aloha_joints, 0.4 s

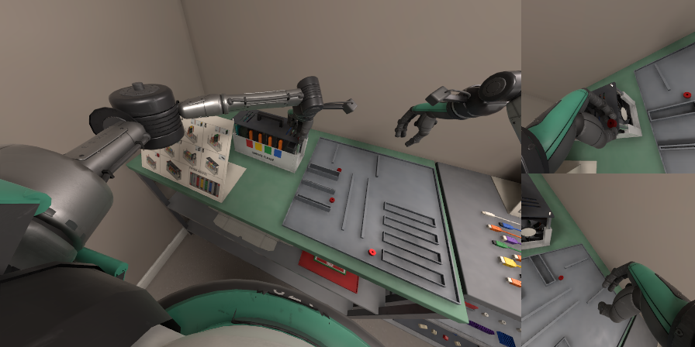R joints 52 38 -28 83 49 -79 3, 610 -275 236, 0 -1 -100, 96 27 -1, 28, tips 15 25 124, 24 68 125, 7 68 125, -10 40 66, -21 39 60. L joints 82 20 -88 79 46 -75 73, 597 29 183, 0 2 -100, -99 -14 0, 13, tips 15 -27 124, 24 -55 126, 7 -55 125, -10 -41 66, -21 -39 59. Torso joints 367. Base. Head 17 49. Camera 86 22 570, 61 19 -77, 28 -96 -1
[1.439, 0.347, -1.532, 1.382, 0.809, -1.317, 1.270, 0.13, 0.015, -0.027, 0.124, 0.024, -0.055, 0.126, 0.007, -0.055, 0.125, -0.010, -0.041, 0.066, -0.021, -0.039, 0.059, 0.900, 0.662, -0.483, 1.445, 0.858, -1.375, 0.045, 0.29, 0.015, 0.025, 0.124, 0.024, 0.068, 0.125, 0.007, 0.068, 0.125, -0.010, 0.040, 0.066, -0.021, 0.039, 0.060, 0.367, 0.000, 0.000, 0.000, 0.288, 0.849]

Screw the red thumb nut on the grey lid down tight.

[1.399, 0.491, -1.460, 1.350, 1.261, -0.918, 0.216, 0.00, 0.016, -0.040, 0.121, 0.022, -0.047, 0.123, 0.006, -0.047, 0.123, -0.010, -0.041, 0.061, -0.020, -0.039, 0.055, 0.896, 0.663, -0.483, 1.448, 0.857, -1.373, 0.046, 0.29, 0.015, 0.025, 0.124, 0.024, 0.067, 0.125, 0.007, 0.068, 0.126, -0.010, 0.040, 0.066, -0.021, 0.039, 0.059, 0.368, 0.000, 0.000, 0.000, 0.287, 0.847]
